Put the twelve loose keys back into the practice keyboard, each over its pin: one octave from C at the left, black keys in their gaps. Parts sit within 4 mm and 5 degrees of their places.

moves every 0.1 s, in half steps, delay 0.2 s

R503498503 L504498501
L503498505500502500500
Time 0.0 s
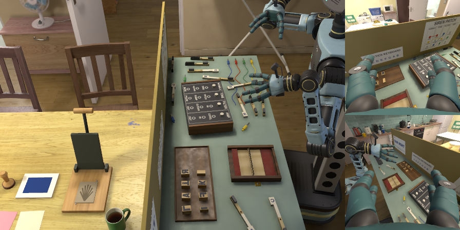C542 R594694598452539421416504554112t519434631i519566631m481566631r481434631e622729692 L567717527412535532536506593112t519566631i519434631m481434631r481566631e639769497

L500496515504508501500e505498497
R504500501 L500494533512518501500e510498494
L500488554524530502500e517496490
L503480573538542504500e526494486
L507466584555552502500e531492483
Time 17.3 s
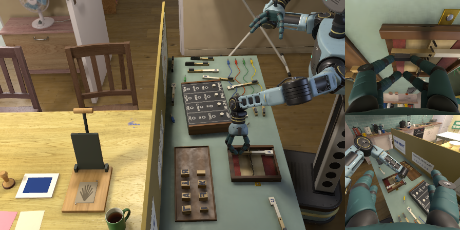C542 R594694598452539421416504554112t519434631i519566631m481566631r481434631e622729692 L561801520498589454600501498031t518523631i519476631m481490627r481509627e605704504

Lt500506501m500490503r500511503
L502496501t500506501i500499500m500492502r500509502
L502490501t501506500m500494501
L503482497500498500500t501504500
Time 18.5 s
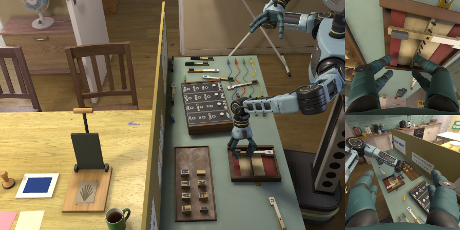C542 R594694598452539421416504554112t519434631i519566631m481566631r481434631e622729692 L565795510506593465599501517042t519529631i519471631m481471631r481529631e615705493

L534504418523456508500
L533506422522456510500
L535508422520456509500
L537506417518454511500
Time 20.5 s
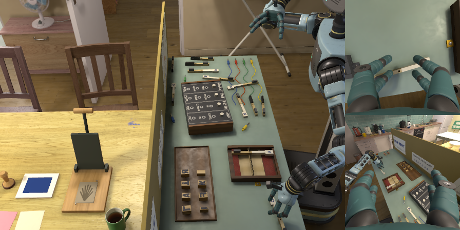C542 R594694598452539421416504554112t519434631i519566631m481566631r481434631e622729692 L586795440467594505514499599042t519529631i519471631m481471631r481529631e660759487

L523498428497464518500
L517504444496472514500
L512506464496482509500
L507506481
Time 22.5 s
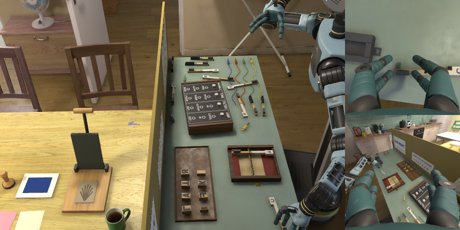C542 R594694598452539421416504554112t519434631i519566631m481566631r481434631e622729692 L590804424455589495490500600036t519526631i519474631m481474631r481526631e660762489

Lt500493497i500511496m500512496r500488496
Lt500490497i500515495m500515495r500485495
Li500510497m500514496
hold
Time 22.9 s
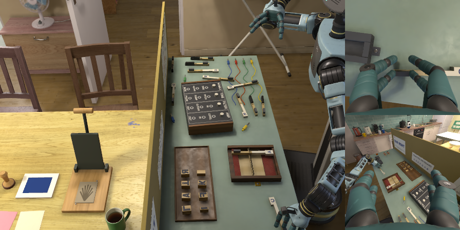C542 R594694598452539421416504554112t519434631i519566631m481566631r481434631e622729692 L589805424455589495490500600016t519517629i519485629m481478630r481522631e659763489

hold
L502490501
L504484501
L502472501
L504464501
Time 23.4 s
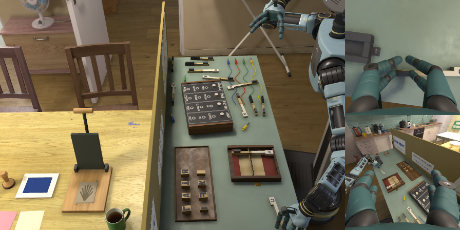C542 R594694598452539421416504554112t519434631i519566631m481566631r481434631e622729692 L589805424455589495490501600005t519513628i519492627m481479631r481521630e659762489

L501462502
L501464502
hold
hold
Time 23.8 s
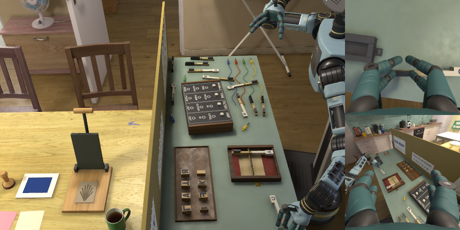C542 R594694598452539421416504554112t519434631i519566631m481566631r481434631e622729692 L590801424455589495490501600005t519513628i519492627m481479631r481521630e660762488

hold
hold
hold
L500490506500504500500t500498499i500503499m500517494r500482494e503492495
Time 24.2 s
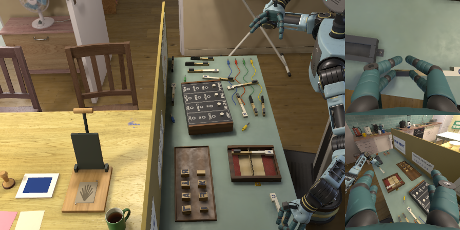C542 R594694598452539421416504554112t519434631i519566631m481566631r481434631e622729692 L589798424455589495490501600005t519513628i519492627m481479631r481521630e660761488

L496482515500510500500t500497499i500504498m500518493
L490470528500518500500r500481493
L484466543502528501500
L476470558502536501500i500501500
L472480567502544501500
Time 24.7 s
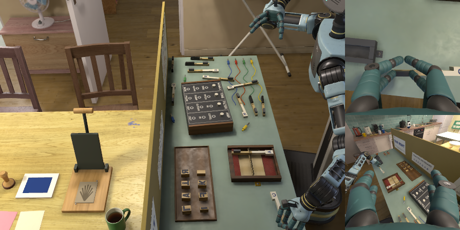C542 R594694598452539421416504554112t519434631i519566631m481566631r481434631e622729692 L589796426455589497494501600000t519511627i519495625m481479630r481521630e660760487

L470490573500548500500
L470494575500550500500
L469496577502550501500
L469498577502550501500
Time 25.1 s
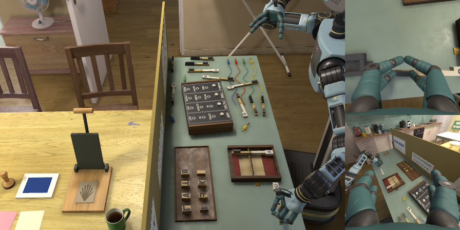C542 R594694598452539422416504554112t519434631i519566631m481566631r481434631e622729692 L584792436455589507515500599000t519510627i519495625m481479630r481521630e660760487

L469498577502550501500
L472498575500550500500
L472496575500550500500
L472496575502550501500
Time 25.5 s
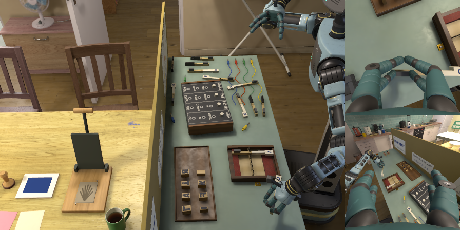C542 R594694598452539422416504554112t519434631i519566631m481566631r481434631e622729692 L579792448459589518541500591000t519510627i519495625m481479630r481521630e658760487

L472498575502550501500
L472498575502550501500
L472496575502550501500
L472496573500550500500e472480490
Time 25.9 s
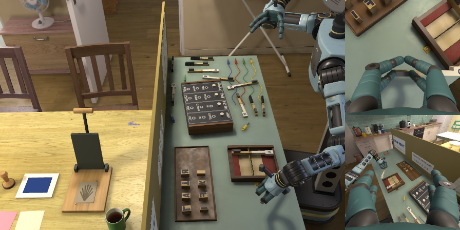C542 R594694598452539422416504554112t519434631i519566631m481566631r481434631e622729692 L575792460466589529564500576000t519510627i519495625m481479630r481521630e655759487

L472498573500550500500
L472498573499550502500
L472498573502550501500
L472496573502550501500
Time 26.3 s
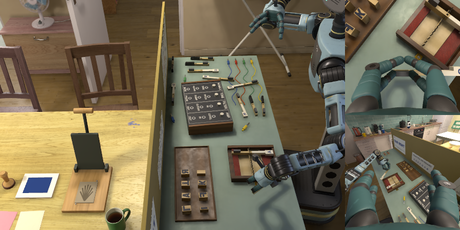C542 R594694598452539422416504554112t519434631i519566631m481566631r481434631e622729692 L570792472475590537583500556000t519510627i519495625m481479630r481521630e651757486

L472496573502550501500
L472496573500550500500
L473498569500548500500
L476498566500544500500
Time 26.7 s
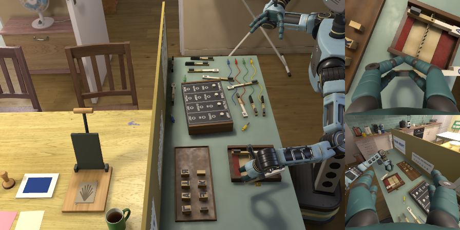C542 R594694598452539422416504554112t519434631i519566631m481566631r481434631e622729692 L565792483486589543595500531000t519510627i519495625m481479630r481521630e645754485

L479496555501538502500
L484496543501530502500
L490496528501520502500
hold
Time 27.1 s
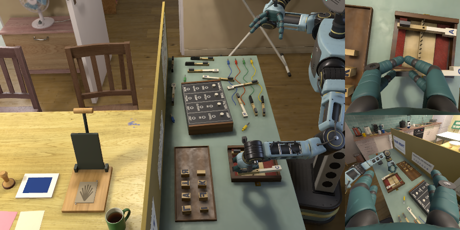C542 R594694598452539422416504554112t519434631i519566631m481566631r481434631e622729692 L561792495498589545600500505000t519510627i519495625m481479630r481521630e636750485

L500498508500504500500
hold
hold
hold
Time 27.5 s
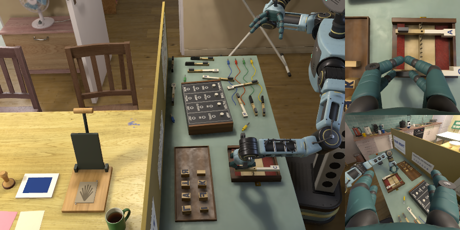C542 R594694598452539422416504554112t519434631i519566631m481566631r481434631e622729692 L560792497501589545600500498000t519510627i519495625m481479630r481521630e635750486

hold
hold
L504498501
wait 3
L502500501
L502504501499500498500
L502508501
L502512501499500496500
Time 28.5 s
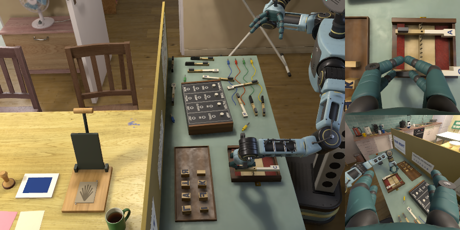C542 R594694598452539421416504554112t519434631i519566631m481566631r481434631e622729692 L560793497501589545600500498000t519510627i519495625m481479630r481521630e635750486

L501514502
L501514502499500496500
L501512502
L504512501
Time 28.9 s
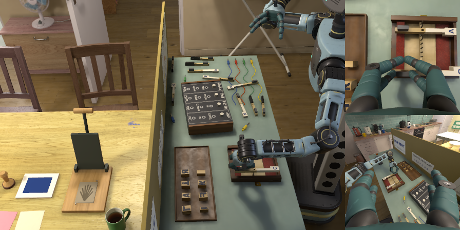C542 R594694598452539421416504554112t519434631i519566631m481566631r481434631e622729692 L560795497503589545600498498000t519510627i519495625m481479630r481521630e634750486

L504512501
L504512501
L504512501499500502500
L504512501
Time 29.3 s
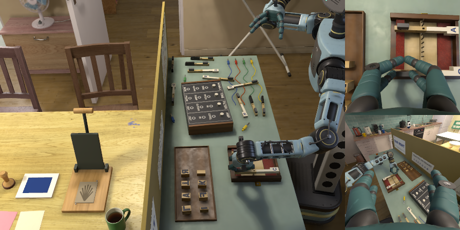C542 R594694598452539421416504554112t519434631i519566631m481566631r481434631e622729692 L560797497504590544600497498000t519510627i519495625m481479630r481521630e633751487

L504512501501500504500
L504512501500500506500
L504510501
L504504501
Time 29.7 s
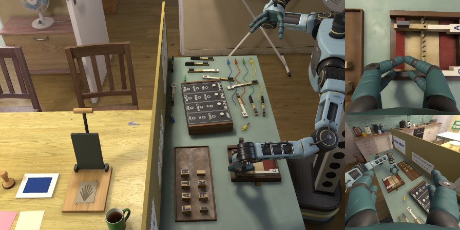C542 R594694598452539421416504554112t519434631i519566631m481566631r481434631e622729692 L560799497503589545600498498000t519510627i519495625m481479630r481521630e634752487

hold
hold
hold
Lt500501500i500499500m500517494r500482494
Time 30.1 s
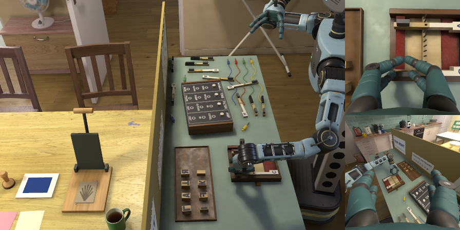C542 R594694598452539421416504554112t519434631i519566631m481566631r481434631e622729692 L560800497501589545600500498000t519510627i519495625m481479630r481521630e635752487

Lt500505502i500493503m500510497r500489497
Lt500512504i500483505m500500499r500500499
Lt500515504i500479505m500494501r500506501
Lm500494501
Lm500494501r500506501
Lm500497500r500502500
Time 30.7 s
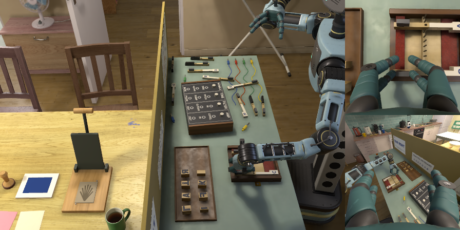C542 R594694598452539421416504554112t519434631i519566631m481566631r481434631e622729692 L560800497501589545600500498028t519524631i519479630m481476631r481524631e635752487

Lm500499500
L502496501t500503500i500497500m500499500r500502500
L503488503
L504478507498504499500m500499500
L509464519496508501500
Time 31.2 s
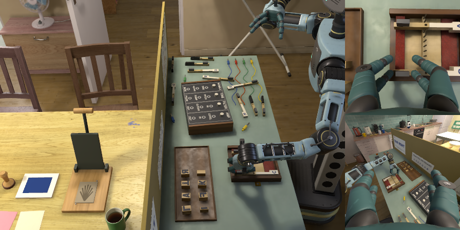C542 R594694598452539421416504554112t519434631i519566631m481566631r481434631e622729692 L560800497501589545600500498039t519528632i519472631m481472631r481528631e635752487

L516456535491514502500e507480487
L526458559485524502500
L535470580481532503500
L539482593478540505500
